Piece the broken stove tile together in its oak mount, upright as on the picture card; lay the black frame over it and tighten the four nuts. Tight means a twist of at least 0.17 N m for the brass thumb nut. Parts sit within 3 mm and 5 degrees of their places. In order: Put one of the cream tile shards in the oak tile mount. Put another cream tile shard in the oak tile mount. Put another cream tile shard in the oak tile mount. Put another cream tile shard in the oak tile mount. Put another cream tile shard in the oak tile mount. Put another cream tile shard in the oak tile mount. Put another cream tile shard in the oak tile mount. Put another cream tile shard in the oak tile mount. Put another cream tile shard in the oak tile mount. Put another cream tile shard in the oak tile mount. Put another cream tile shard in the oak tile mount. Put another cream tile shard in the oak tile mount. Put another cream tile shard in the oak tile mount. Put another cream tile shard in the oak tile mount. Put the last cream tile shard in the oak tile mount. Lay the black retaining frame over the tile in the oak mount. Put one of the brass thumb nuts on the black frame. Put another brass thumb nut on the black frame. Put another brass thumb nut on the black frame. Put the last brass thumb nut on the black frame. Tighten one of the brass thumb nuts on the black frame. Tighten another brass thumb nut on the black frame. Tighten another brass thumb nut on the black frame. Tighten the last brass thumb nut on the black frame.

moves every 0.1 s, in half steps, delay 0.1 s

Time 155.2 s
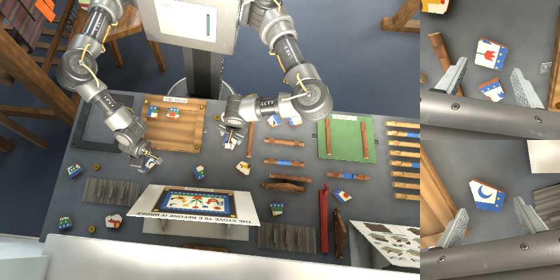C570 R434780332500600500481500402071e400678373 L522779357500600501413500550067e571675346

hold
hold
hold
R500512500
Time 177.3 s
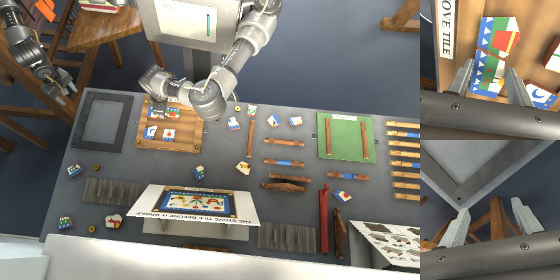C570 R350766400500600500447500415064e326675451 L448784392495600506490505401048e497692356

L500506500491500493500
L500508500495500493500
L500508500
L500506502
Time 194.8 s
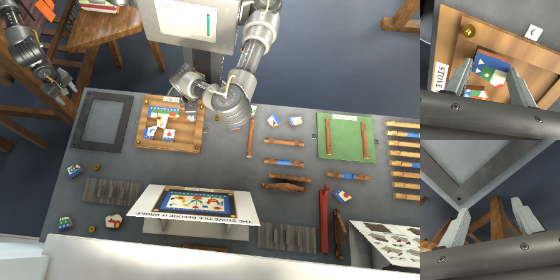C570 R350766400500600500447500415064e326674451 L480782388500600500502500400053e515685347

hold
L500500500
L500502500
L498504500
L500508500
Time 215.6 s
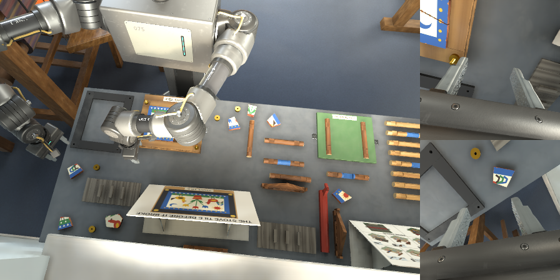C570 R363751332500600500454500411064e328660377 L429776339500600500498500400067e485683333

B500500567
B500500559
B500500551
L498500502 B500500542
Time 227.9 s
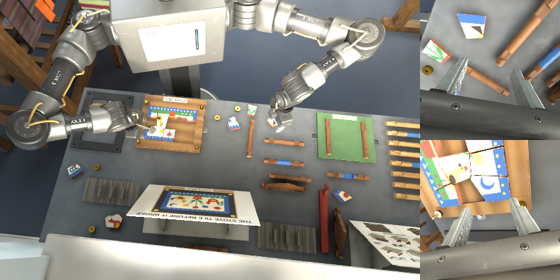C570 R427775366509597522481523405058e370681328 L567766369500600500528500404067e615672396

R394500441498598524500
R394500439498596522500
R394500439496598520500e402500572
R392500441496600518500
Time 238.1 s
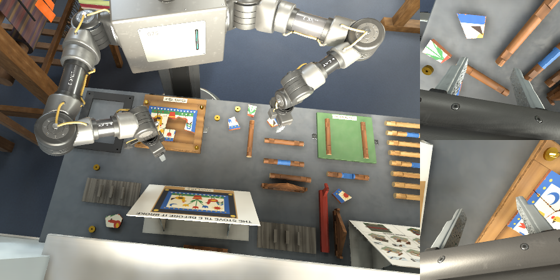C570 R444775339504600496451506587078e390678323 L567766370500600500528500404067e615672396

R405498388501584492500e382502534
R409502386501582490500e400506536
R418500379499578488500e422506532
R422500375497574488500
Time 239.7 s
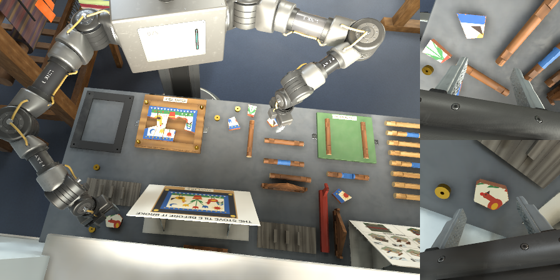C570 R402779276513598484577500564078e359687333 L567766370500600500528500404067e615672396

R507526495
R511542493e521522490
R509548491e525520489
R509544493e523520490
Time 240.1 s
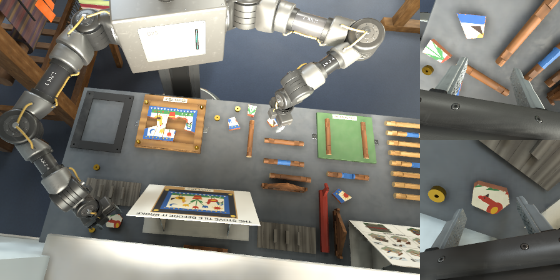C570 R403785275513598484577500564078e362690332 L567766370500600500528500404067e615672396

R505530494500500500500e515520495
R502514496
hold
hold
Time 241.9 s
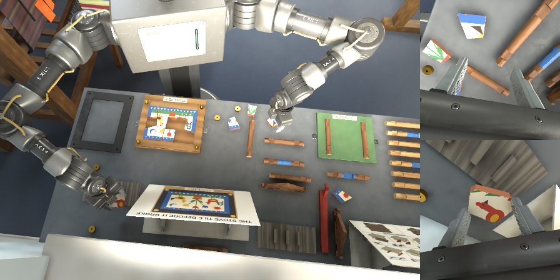C570 R411774294513598485564503577064e355683335 L567766370500600500528500404067e615672396

R566484623503454506500e523486488
R572490622504452504500e540488480
R576496618504450504500
R579500615502450504500
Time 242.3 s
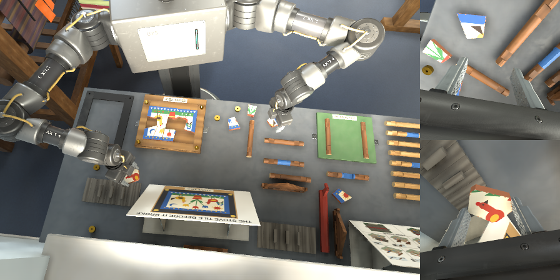C570 R425771318514599491538504593064e359680333 L567766370500600500528500404067e615672396

R583504615500448502500
R585506611500448502500
R585508611500448502500
R585508611500448502500e638512472
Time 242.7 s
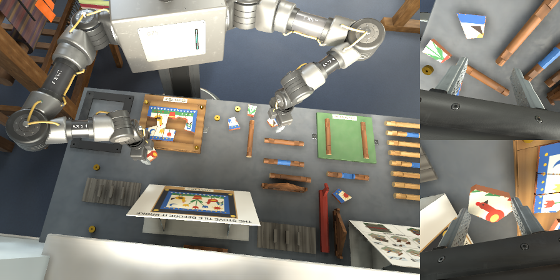C570 R441772340514599495503505600064e375680326 L567766370500600500528500404067e615672396

R583508613500446500500e645510483
R579504613500446500500
R569502612498450498500
R561498607496454496500
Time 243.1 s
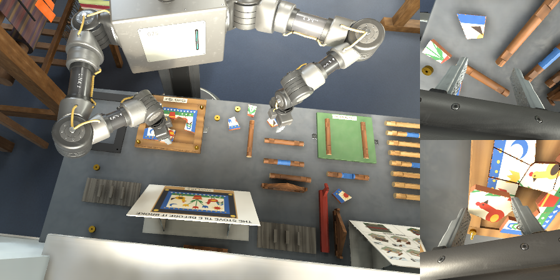C570 R457774362514599500467505594064e404683322 L567766370500600500528500404067e615672396

R547514585495464493500
R536528560496474496500
R521538530
R511536511500496498500
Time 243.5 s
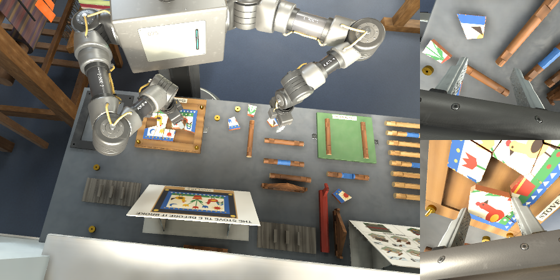C570 R466777377517599500447509584064e428688326 L567766370500600500528500404067e615672396

R502522500
hold
R500500500
hold
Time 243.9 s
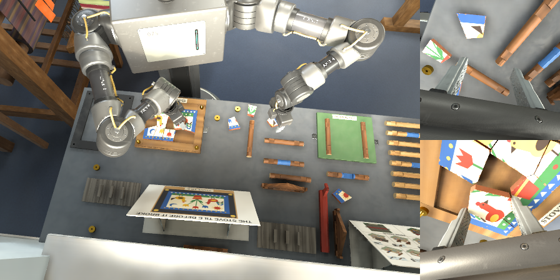C570 R467781378518598501446509584064e429694326 L567766369500600500528500404067e615672396

hold
R500500500
R500502500
R500506502
R500510502
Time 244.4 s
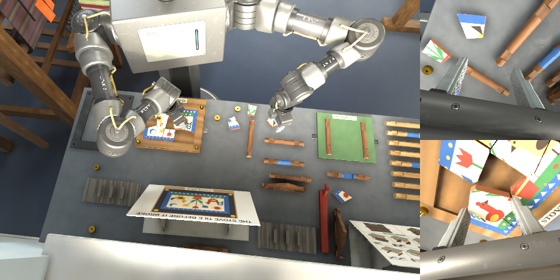C570 R467781378518598501446509584064e429694326 L567766370500600500528500404067e615672396

R500508502
R502504502
R502504504502500500500
R500506502508500501500
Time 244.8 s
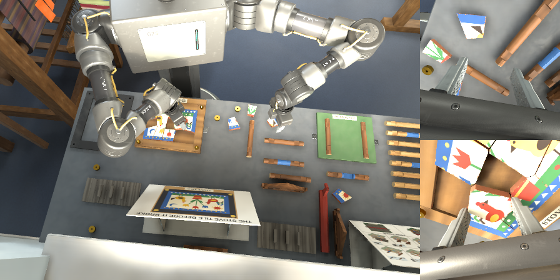C570 R468783378518598501446509584064e429696327 L567766370500600500528500404067e615672396

R500506500514500501500
R500506498514500499500
R500506498512500499500
R500506498508500501500
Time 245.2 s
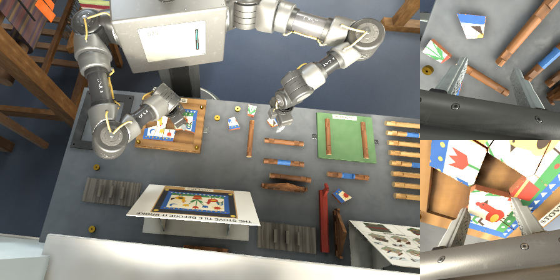C570 R468784378517598508446503584064e423698325 L567766370500600500528500404067e615672396

R500504500
hold
R500502502500500500514
R500500502500500500507
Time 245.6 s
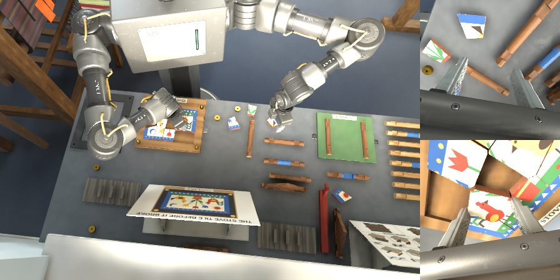C570 R468785378517598511446500584064e420700325 L567766370500600500528500404067e615672396

hold
hold
hold
hold
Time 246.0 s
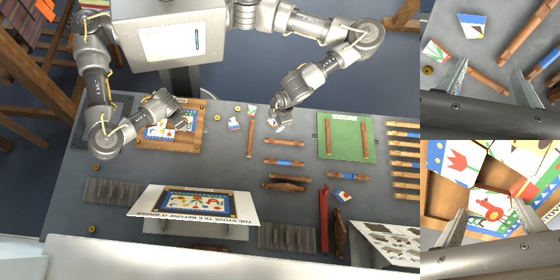C570 R468785378517598511446500584071e420700325 L567766370500600500528500404067e615672396

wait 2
R496478498
R494458495
R498450498
R504460504e512454497
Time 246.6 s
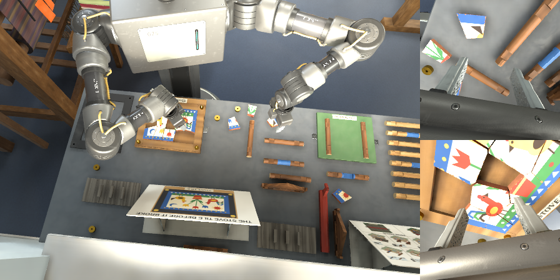C570 R467780378517598511446500584071e420696324 L567766370500600500528500404067e615672396

R504476504
R502490502
hold
hold
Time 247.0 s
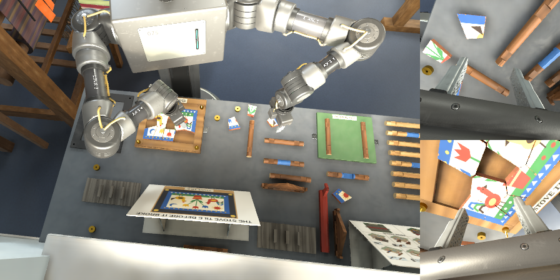C570 R468776378517598511446500584071e421690324 L567766370500600500528500404067e615672396

hold
B500500497
B500500488
B500500475
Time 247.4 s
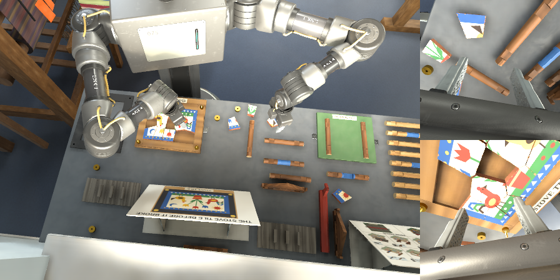C570 R467776378517598511447500585071e421690324 L566766369500600500527500404067e615672396

B500500462
L496498498 B500500450
B500500441
R498500500 L498500498 B500500433
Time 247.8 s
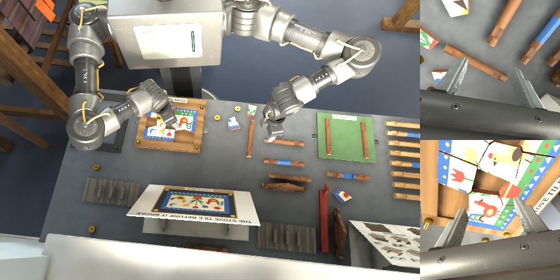C570 R459776378518598509457500591071e409690329 L556766357500600500515500401067e609672380

L498500500 B500500428
L498500500 B500500424
B500500424
B500500425
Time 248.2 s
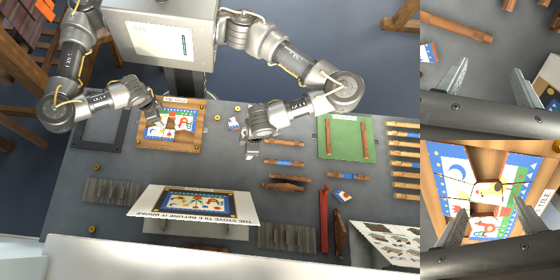C570 R445776381520598505478500598071e385690344 L534766339500600500493500400067e592672351

B500500428
B500500435
B500500444
B500500454
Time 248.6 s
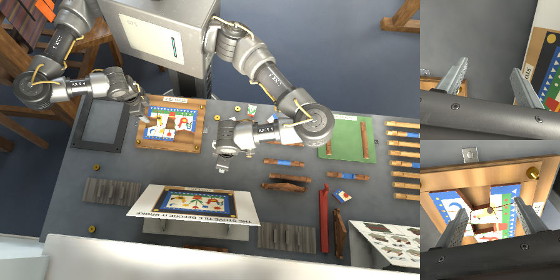C570 R432776386521598501499500600071e365690363 L511766326500600500473500404067e569672325

B500500466
L502500500 B500500479
L504500500 B499500491
R502500498 B494500497
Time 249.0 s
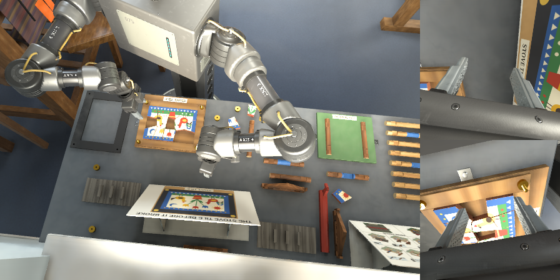C570 R426776390521598499508500600071e357690374 L500766323500600500464500407067e555672315

L504500502 B485500498
B474500495
B464500492
R501496506 B455500489
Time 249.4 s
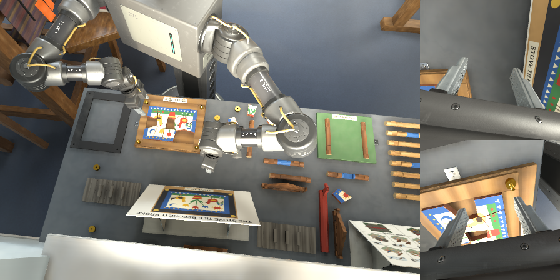C570 R430776396520598499509499600071e359690381 L503766329500600500463500407067e557672319

B447501487
B441501485
B436501485
R502500502 B434501486
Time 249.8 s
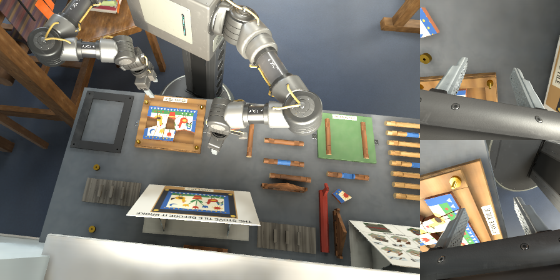C570 R439776419520598498513499599071e367690404 L509766349500600500459500409067e562672335

B432501485
B434501485
B436501485
B441501486
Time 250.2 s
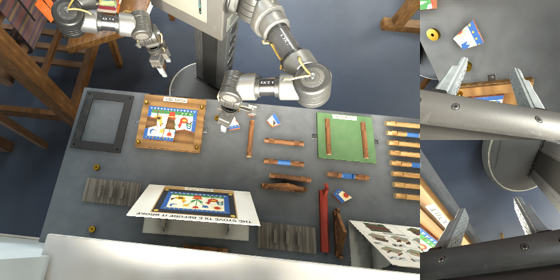C570 R452776446520598497518500598071e380690433 L519766372500600500455500411067e571672356

B447501488
L498500498 B455500491
B465500493
B475500494
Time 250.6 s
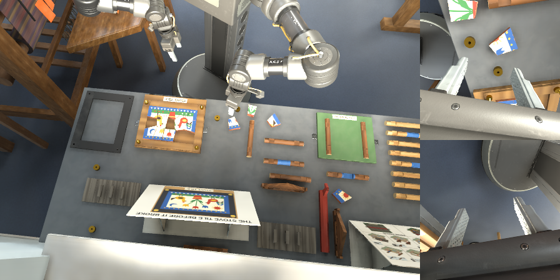C570 R463776465520598496521500598071e391690457 L527765389500600500452500412067e579672372

B485500495
hold
hold
hold
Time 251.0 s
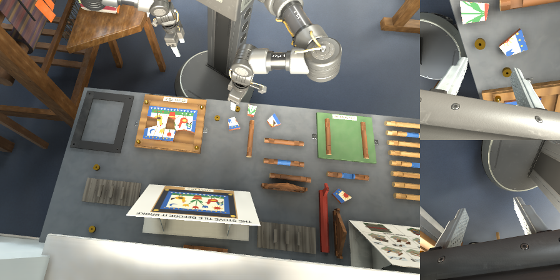C570 R465776470520598496522500598071e394690464 L529766393500600500451500413067e582672377

hold
hold
hold
hold
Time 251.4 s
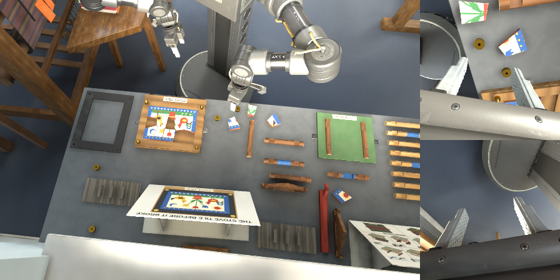C570 R465776469520598496522500598071e394690464 L529766393500600500451500413067e581672377

hold
R484494498502500504500 L499506492500486500503
R462486496501500508500 L496514481500468500500
R433474489503500514500 L494528465500444500500
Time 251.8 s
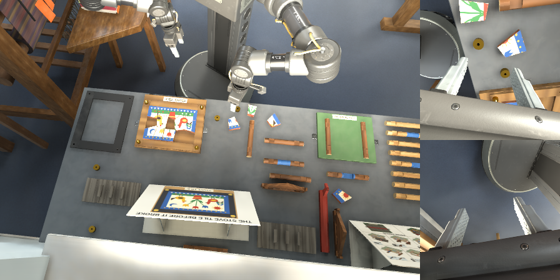C570 R463775469518598497522499598071e394689464 L528766392500600500457500410067e582672377

R411466487504500519500 L491538453500426500500
R405464486504500521500 L491542449500422500500
R415468489504500521500e477428524 L493538455500430500500e488518495
R435476491502500516500e492430515 L495536471498452500500
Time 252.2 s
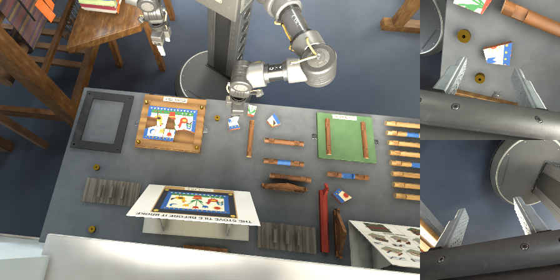C570 R447769467507600499522500598071e387679469 L527774383500600501503501400070e581677376

R456482493503500510500e497448512 L497534486498476500500
R478492498 L500524496500492500500
hold
R498500500500500502500
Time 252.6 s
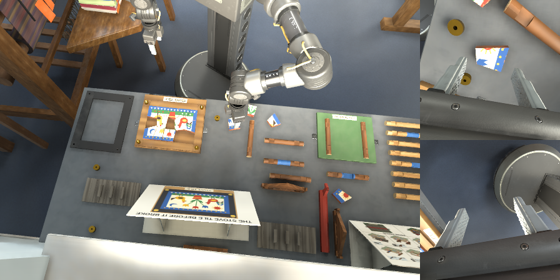C570 R439766466501600500522500598071e385669472 L526780380500600500520500402070e578680376

hold
hold
hold
L500512500
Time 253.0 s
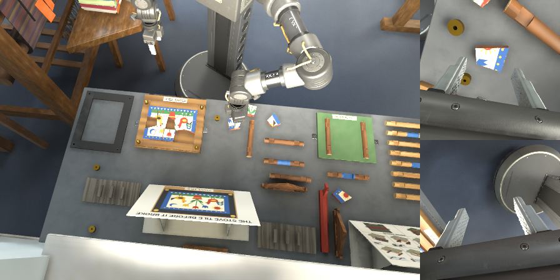C570 R439766466500600500522500598071e386669472 L526780380500600500519500402070e579680376

L498526500
L500542502
L500548502
L500542500
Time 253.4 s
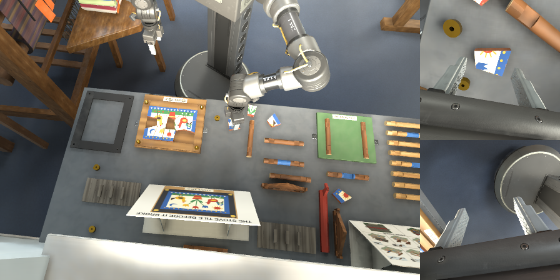C570 R439766466500600500522500598071e386669472 L526785380500600500519500402070e577683375

L500530500
L500516500498502502500
hold
hold
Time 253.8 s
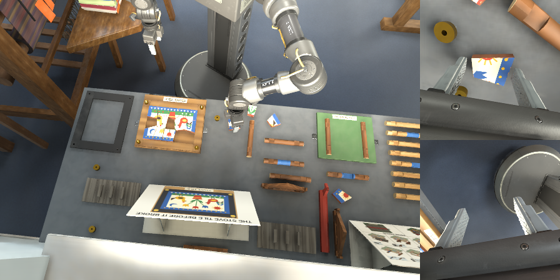C570 R439766466500600500522500598071e386669472 L526791380500600500519500402070e576687375

L500498500500500500478
hold
hold
hold
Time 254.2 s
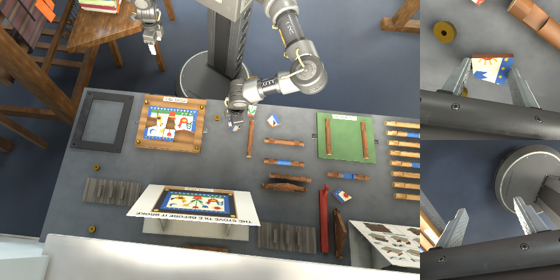C570 R439766466500600500522500598071e386669472 L526791380500600500519500402057e577687375

hold
hold
L500480502
L496458500
L482428496500502500500e494452499
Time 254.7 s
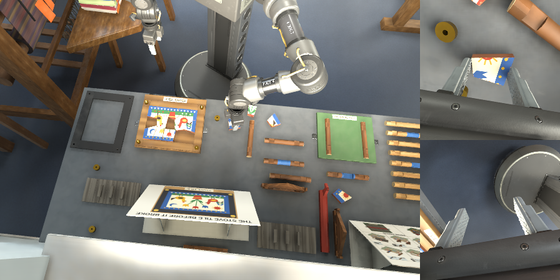C570 R439766466500600500522500598071e386669472 L526788380500600500519500402056e577687375

L461412490500504500500
L424426478500510498500
L391458469500516498500
L371484463500518500500
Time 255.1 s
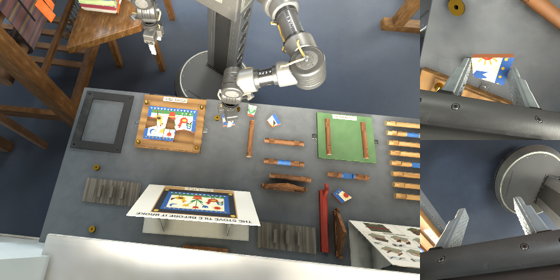C570 R439766466500600500522500598071e386669472 L516774378500600500514500401056e572677374

L367496462500518500500e374492491
L367498462500518502500e369496501
L369498462498518502500e370500509
L373500465498518502500e378506516
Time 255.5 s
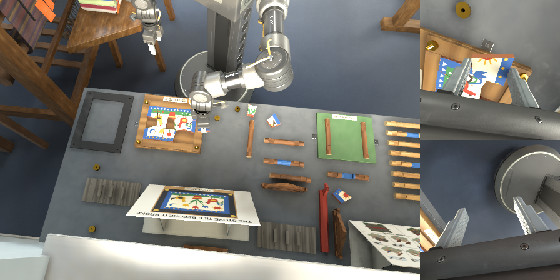C570 R439766466500600500522500598071e386668472 L490773370500600501501501400056e547675372

L387504468498516500500e385508522
L412520473498514500500
L442536482
L471542491500504502500
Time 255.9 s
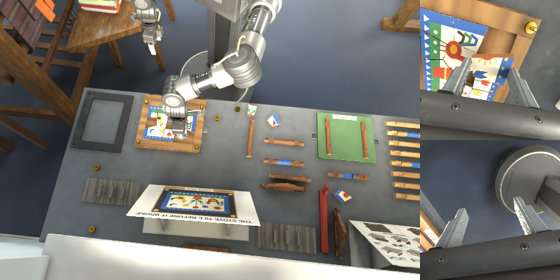C570 R439766466500600500522500598071e386669472 L469776364500600500491500400056e524677376

L492538495
L502524498
hold
hold
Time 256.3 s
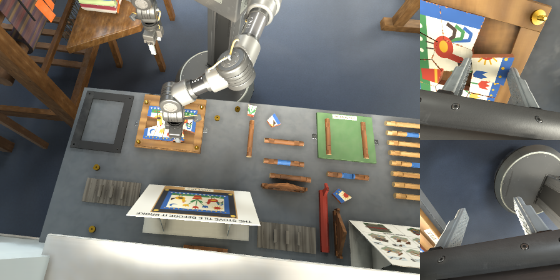C570 R439766466500600500522500598071e386669472 L467782363499600500490500400056e519683378

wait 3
L500500500
L500502500
L500506500
L502510500
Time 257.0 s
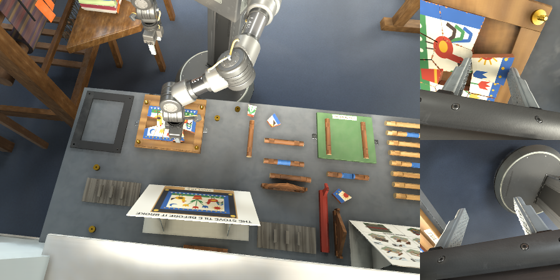C570 R439766466500600500522500598071e386669472 L467782364499600500490500400056e519683378

L502510500
L500510500
L500510500
L500510500
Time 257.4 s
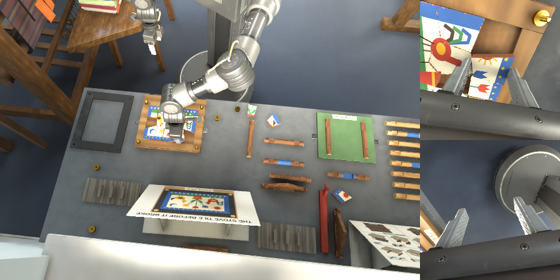C570 R439766466500600500522500598071e386669472 L467784363499600500490500400056e519685378

L498506498
L496502498500500500514
L498500498500500500507
hold
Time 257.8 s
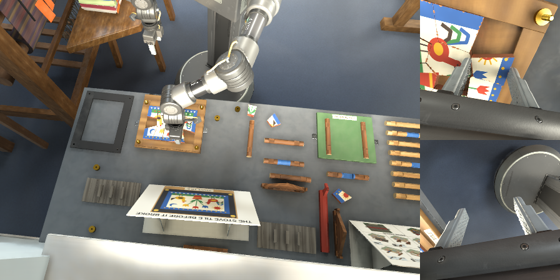C570 R439766466500600500522500598071e386669472 L466786363500600500490500400056e518686378

hold
L500500500
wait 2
R490500503 L502480502
R475500505 L510458503500506500504
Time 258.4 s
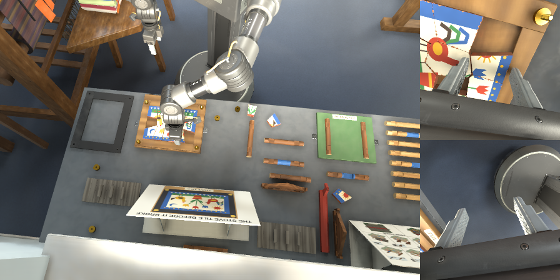C570 R439766466500600500522500598071e386669472 L466785363500600500490500400063e518686378

R461500508 L545448509498528500500
R453498509 L585452517500552500500e589442477
R459498506 L620470522500570500500e611450477
R472498503 L638488526500580500500e622462482
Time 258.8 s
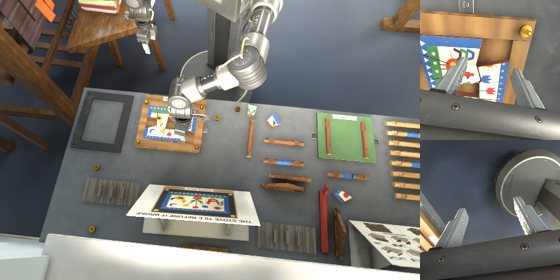C570 R431766467500600500522500598071e380669477 L477776365499600499467499405067e528678375

R486500503 L646502529500586498500e634486488
L644502527502586498500e639504496
L642500527502586498500e646518505
L642498527500584500500e649518517
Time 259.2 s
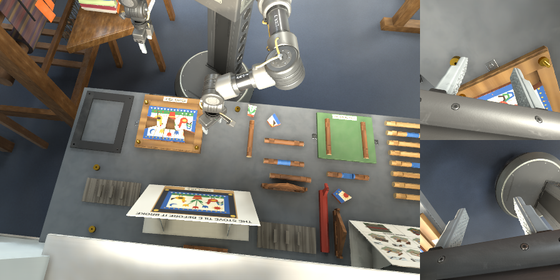C570 R428766468500600500522500598071e376669481 L506776370500600500421499439067e554674372

L642498529500584500500e652522530
L644502529500586498500
L644502527500586498500
R500500500 L642500527500586498500
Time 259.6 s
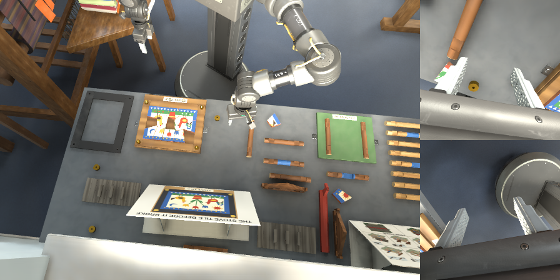C570 R428766468500600500522500598071e376669481 L534776376499600500400499494067e584678378

L640500529500586498500
L640500529500584498500
L626502525500576500500
L606506521500564500500
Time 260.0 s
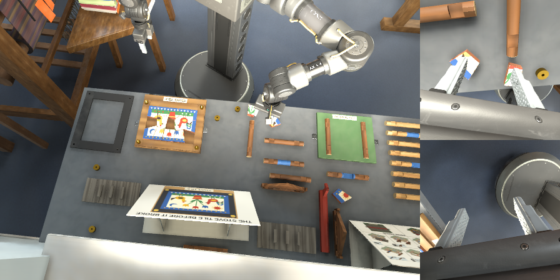C570 R428766468500600500522500598071e376669481 L562776381500600500413500549067e612682393

L569516513500542498500
L534524505500522498500
L510520501
hold
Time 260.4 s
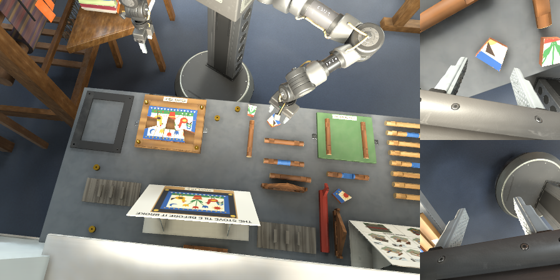C570 R428766468500600500522500598071e376669481 L574779383500600500428500570067e625687406

hold
hold
hold
L498512500
